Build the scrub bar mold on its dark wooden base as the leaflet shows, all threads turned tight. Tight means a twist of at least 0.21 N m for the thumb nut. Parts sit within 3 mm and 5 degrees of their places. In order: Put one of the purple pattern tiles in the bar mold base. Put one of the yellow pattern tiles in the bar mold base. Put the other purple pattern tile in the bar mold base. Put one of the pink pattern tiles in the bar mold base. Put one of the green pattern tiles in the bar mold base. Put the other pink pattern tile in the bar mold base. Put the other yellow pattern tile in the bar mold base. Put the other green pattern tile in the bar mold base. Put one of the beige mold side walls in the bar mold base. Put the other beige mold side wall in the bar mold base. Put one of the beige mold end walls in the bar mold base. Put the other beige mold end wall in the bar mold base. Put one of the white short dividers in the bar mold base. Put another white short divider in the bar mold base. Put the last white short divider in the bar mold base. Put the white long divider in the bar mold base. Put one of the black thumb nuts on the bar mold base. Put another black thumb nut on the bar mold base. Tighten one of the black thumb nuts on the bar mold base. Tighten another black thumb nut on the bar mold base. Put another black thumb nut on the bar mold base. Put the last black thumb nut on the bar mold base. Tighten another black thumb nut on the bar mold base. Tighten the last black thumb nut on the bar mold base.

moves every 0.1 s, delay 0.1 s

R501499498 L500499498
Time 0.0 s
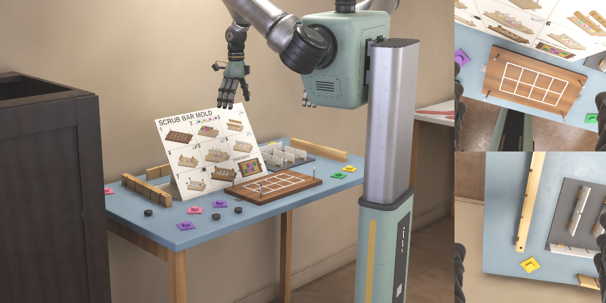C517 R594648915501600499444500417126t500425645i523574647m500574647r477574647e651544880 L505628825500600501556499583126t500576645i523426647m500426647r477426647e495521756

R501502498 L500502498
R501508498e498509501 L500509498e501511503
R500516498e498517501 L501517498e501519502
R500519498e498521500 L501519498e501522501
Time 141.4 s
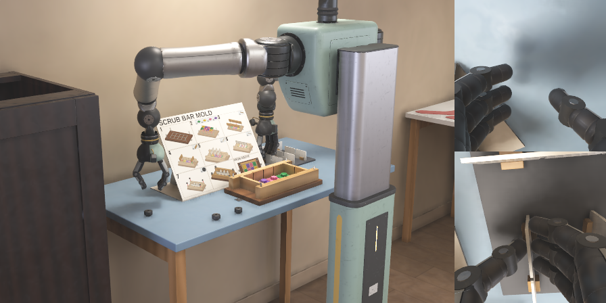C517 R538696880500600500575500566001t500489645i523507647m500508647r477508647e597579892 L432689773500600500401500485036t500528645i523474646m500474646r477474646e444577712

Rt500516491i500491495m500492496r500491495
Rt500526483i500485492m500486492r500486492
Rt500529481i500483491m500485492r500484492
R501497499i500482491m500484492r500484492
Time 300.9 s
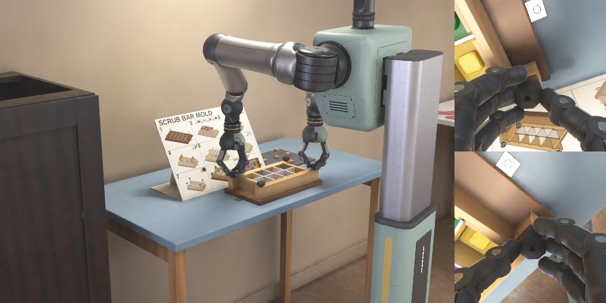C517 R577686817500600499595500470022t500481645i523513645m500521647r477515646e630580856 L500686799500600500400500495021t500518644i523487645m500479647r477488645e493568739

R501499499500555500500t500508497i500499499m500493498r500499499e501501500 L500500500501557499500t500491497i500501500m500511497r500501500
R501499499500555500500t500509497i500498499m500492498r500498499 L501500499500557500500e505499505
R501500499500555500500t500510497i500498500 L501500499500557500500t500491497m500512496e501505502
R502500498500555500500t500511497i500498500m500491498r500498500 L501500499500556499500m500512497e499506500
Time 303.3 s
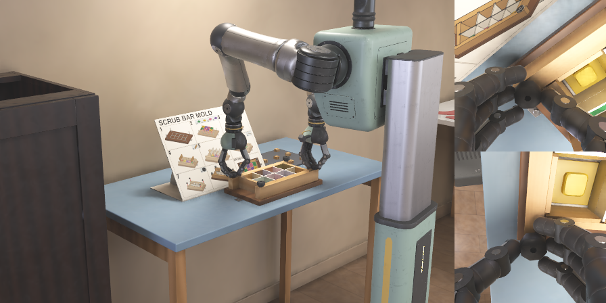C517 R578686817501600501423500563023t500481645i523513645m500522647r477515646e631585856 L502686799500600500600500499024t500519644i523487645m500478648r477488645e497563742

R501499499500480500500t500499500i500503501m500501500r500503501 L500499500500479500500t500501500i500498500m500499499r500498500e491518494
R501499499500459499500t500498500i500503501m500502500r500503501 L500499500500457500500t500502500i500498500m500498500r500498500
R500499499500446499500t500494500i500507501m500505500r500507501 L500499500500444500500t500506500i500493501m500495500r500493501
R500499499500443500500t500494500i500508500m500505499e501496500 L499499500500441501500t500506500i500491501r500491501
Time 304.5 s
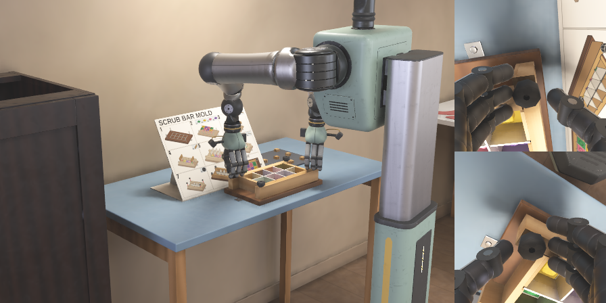C517 R578687818498600500496500400034t500474645i523525646m500525646r477525647e632582856 L501686799500600500435500576034t500526645i523475646m500475647r477476646e488586733

R499499498500443499500 L499499497500441500500
R500499498501444499500e494495500 L500499497499443500500e501509499
R499499498501446500500 L500499498499444500500e502503501
R499499499500446500500 L501499498500443500500e501503502
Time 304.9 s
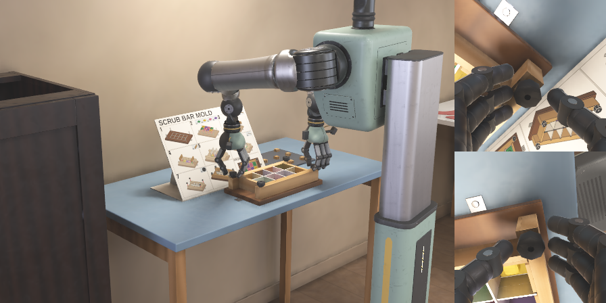C517 R578686817499600499564500423034t500474645i523525646m500525646r477525647e631581856 L500686799500600500401500511033t500526645i523475646m500475647r477476646e487590731

R500500498500445500500 L501500498500444500500e500503499
R500499498500445500500 L501499498500444500500e501501502
R501499497500446500500 L501499497499444500500e501496501
R500499497501445500500 L501499497499443500500
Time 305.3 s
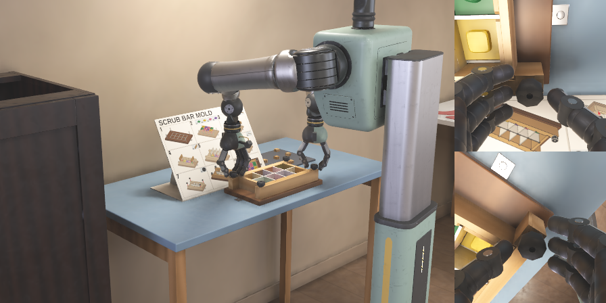C517 R577687817500600498600500503034t500474645i523525646m500525646r477525647e629579856 L501686798500600500433500426033t500526645i523475646m500475647r477476646e487590731

R500499497501445500500 L501499498500443500500e501501502
R501499498500446500500 L501500498500444500500e501500502
R501499498500446500500 L501499498500449501500e501498502
R501499498500444500500 L502499498500469500500
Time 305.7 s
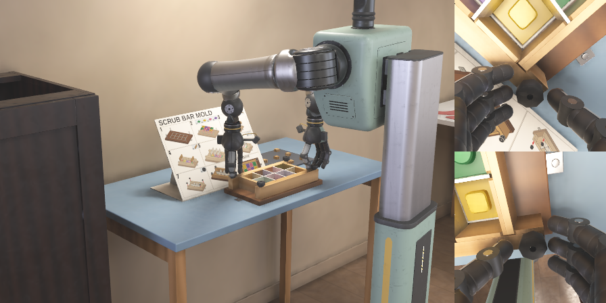C517 R578687817501600499566500575034t500474645i523525646m500525646r477525647e627578856 L501687798500600500509500400033t500526645i523475646m500475647r477476646e487590731

R501499498501443500500e493494501 L501498499500490500500
R501499498501443500500
R500499498500448500500
R501499499500468499500
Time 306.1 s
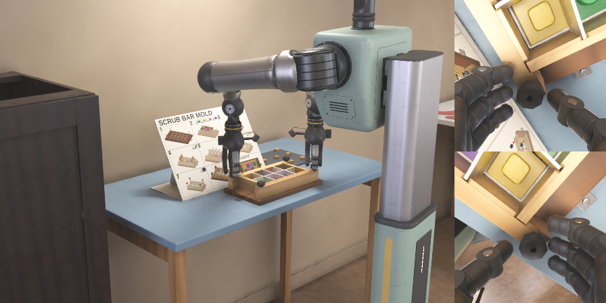C517 R578687816501600500489500599034t500474645i523525646m500525646r477525647e625576856 L501686798500600500517500402033t500526645i523475646m500475647r477476646e487590731

hold
hold
hold
R500499498500502500500t500501500i500499500m500498500r500498500 L500500498500501500500t500499500i500502500m500503500r500502500e501495501
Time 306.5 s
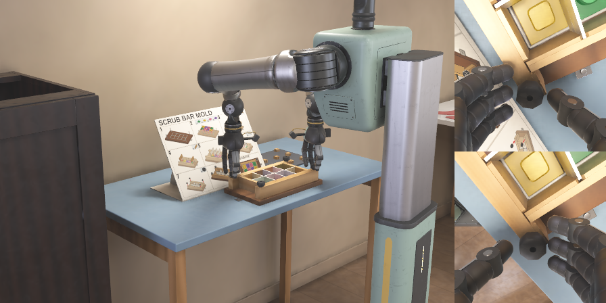C517 R578687817502600500480500598034t500474645i523525646m500525646r477525647e625576856 L501686798500600500517500402033t500526645i523475646m500475647r477476646e487590731

R500499498500503500500t500504500i500496500m500495500r500495500 L500500498500503500500t500496500i500505500m500506500r500504500e502493504
R500499499500503501500 L500499499500504500500r500504500
R501500499500503501500t500504500i500496500m500495500r500495500 L500499499500503500500t500496500i500505500m500506500r500504500
R501500498500504500500t500504500i500496500m500501500r500495500 L501499498500503500500t500496500i500505500m500506499r500504500
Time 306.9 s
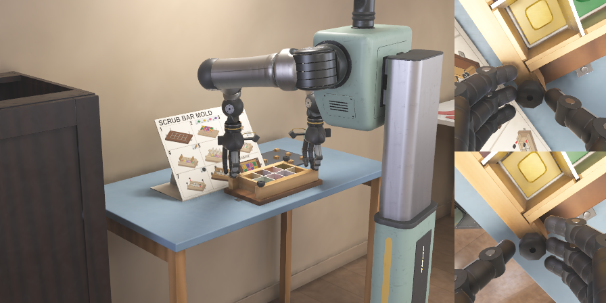C517 R578687817501600500484500599027t500477645i523521646m500522647r477520647e626576856 L501686798500600500513500401025t500523645i523480647m500480647r477480646e487588732

R500499498500504500500t500504500i500496500m500501500r500495500 L501499498501504500500t500496500i500505500m500501499r500504500
R500499498500503500500t500504500i500496500r500495500 L500499498501504500500t500501500i500505500r500504500
R501499498500503500500t500504500i500496500r500495500 L500499498500503500500i500505500r500504500
R501499498500504500500t500504500i500496500r500495500 L501499498500503500500i500505500m500501500r500504500
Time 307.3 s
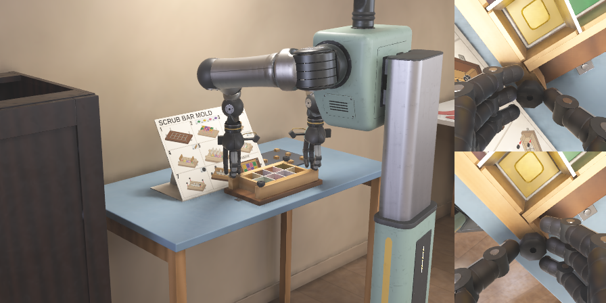C517 R578687816501600500490500599024t500481645i523517646m500523647r477514647e626576856 L501686798500600500508500400025t500522645i523486647m500480647r477484646e487588732

R500499499500504500500t500499500i500496500r500496500 L501499499500504500500i500504500m500501500r500504500
R500499499501503500500t500499500i500496500 L500499499500504500500r500504500
R500499499501507500500i500496500 L500499498500507500500t500489497i500505498m500506498r500504498
R500499499500526500500t500507498i500498499m500496499r500497499 L500499498500526500500t500477491i500510495m500512496r500509496
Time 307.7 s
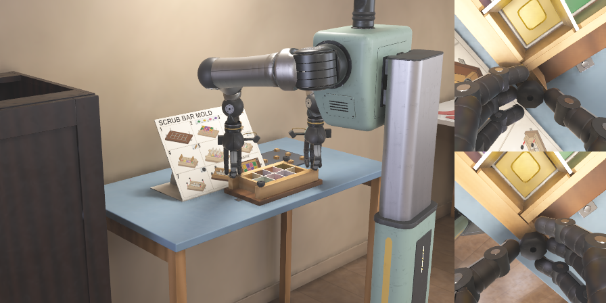C517 R578687816501600500495500600025t500481645i523513646m500524647r477510647e626576856 L501686798500600500502500400025t500523645i523490647m500480647r477488646e487587732

R500499499500545500500t500519492i500493497m500490497r500491496e501503500 L500499498500546500500t500470485i500514493m500518494r500513494
R499499499500555500500t500529485i500488494m500483494r500486493 L500499500501555500500t500474486m500519493e503483507
R499499500500556500500t500529484i500488495m500481494r500487494 L500499501501557499500t500475487i500508497m500523492r500508497
R501499502500556500500m500479493 L501499502500558499500i500504499m500525491
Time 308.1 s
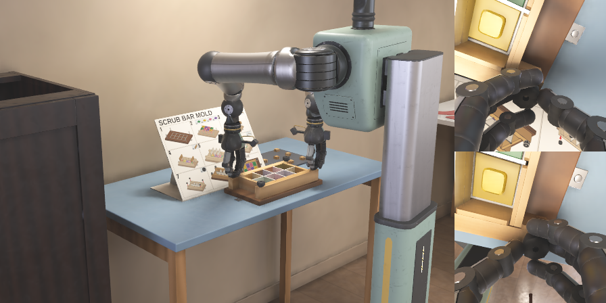C517 R577687816501600499557500582020t500486643i523504642m500525647r477500642e626578856 L500687798500600500440500420020t500515643i523503640m500478647r477500641e488583733

R502499502500557500500t500525486m500476492e506503501 L501499502500558500500m500526491
R503499502500557501500t500525486i500498499 L502499501501557500500
R504498501500557501500r500499500e507501500 L503499500501558500500t500477488m500527490r500501500e508481509
R505498500499557500500i500499500e506502499 L503499500500558500500
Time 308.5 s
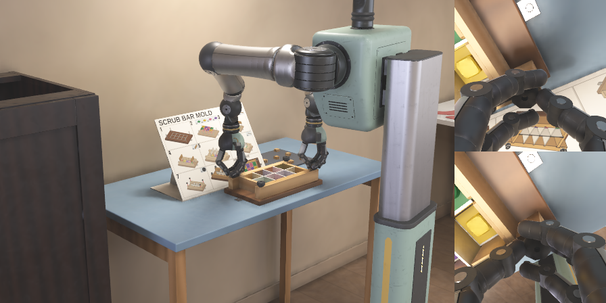C517 R576687817500600499600500501020t500487643i523498640m500525647r477494640e629580856 L500686799501600501400501503019t500514643i523506639m500477647r477504640e490574736

R505499500499557500500e507503500 L503499500500559500500
R505499499500556500500e504503500 L504499499501558500500
R505498497500556500500e504504500 L504499498501558500500e505495505
R505498496500556500500e504504500 L503499497501558500500e502502502
